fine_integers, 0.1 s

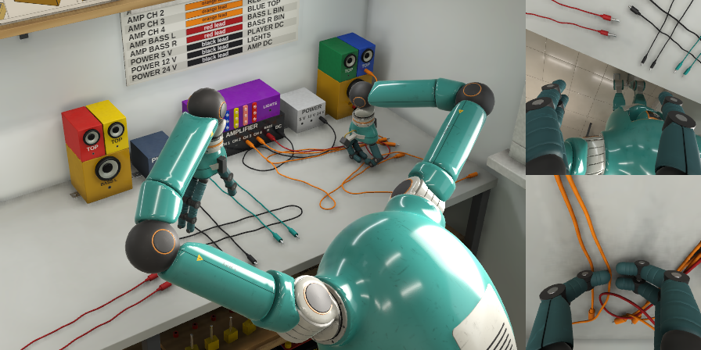R 387 -530 0, -2 -17 -99, 98 -21 1, 6, tips 0 -12 129, 12 11 129, -12 10 130. L 372 167 258, 0 0 -100, 0 -100 0, 126, tips 0 75 145, 12 -74 147, -12 -74 147. Base. Camera -489 1175 1231, 49 -67 -56, -80 -59 2
38741,-53040,15,23483,19005,-1863,591,0,-1244,12922,1151,1126,12933,-1152,989,13049,37237,16708,25777,31410,5,-6,12610,0,7514,14544,1151,-7403,14656,-1152,-7404,14656,0,0,0

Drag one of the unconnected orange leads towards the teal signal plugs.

38588,-53025,-183,23491,19042,-1931,0,0,-844,12922,1151,726,13033,-1152,489,13049,37221,16661,25781,31413,3,-6,12610,0,7514,14544,1152,-7403,14656,-1151,-7404,14656,-8,-5,1
